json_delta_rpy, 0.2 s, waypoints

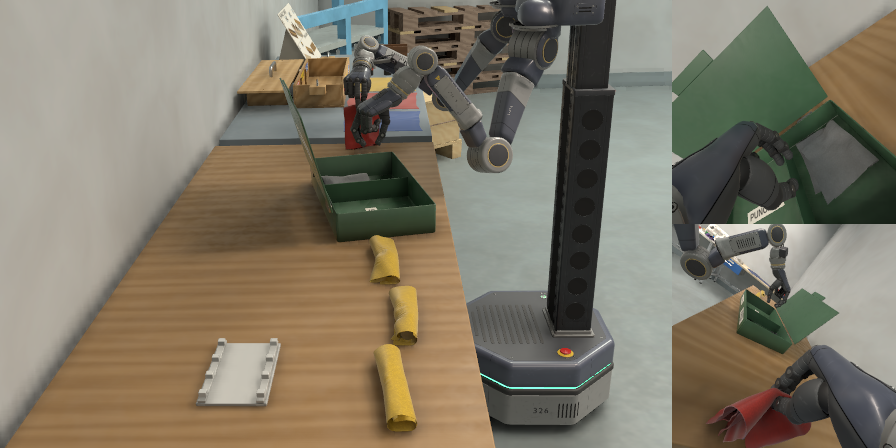R 541 -85 963, 6 39 -92, 15 91 40, 0, tips 15 34 125, 24 48 125, 7 50 127, -10 43 56, -22 42 51. L 502 354 987, 8 2 -100, -97 -23 -9, 25, tips 15 -27 124, 24 -67 125, 6 -67 125, -10 -40 66, -21 -39 59. Base. Camera 449 2242 1542, 7 -92 -38, -100 -6 -4

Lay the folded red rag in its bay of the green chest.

{"right": {"position": {"x": -0.6, "y": 3.0, "z": 7.5}, "rotation": {"roll": -1.3, "pitch": 0.0, "yaw": -0.7}, "thumb": {"thumb_x": 4.5, "thumb_y": 39.1, "thumb_z": -18.9}, "index": {"index_x": -7.4, "index_y": -17.4, "index_z": -8.5}, "middle": {"middle_x": -2.9, "middle_y": -19.0, "middle_z": -11.8}, "ring": {"ring_x": -0.1, "ring_y": 0.2, "ring_z": -0.1}, "little": {"little_x": 0.5, "little_y": -0.6, "little_z": 0.2}}, "left": {"position": {"x": 0.1, "y": -0.1, "z": 0.0}, "thumb": {"thumb_x": 0.1, "thumb_y": 0.5, "thumb_z": 0.2}, "index": {"index_x": -0.1, "index_y": -0.6, "index_z": -0.1}, "middle": {"middle_x": 0.0, "middle_y": 0.1, "middle_z": 0.0}, "ring": {"ring_x": -0.1, "ring_y": -0.5, "ring_z": -0.4}, "little": {"little_x": 0.2, "little_y": 0.5, "little_z": -0.9}}, "base": {"forward": -0.2, "left": 0.0, "turn_left": 0.0}}
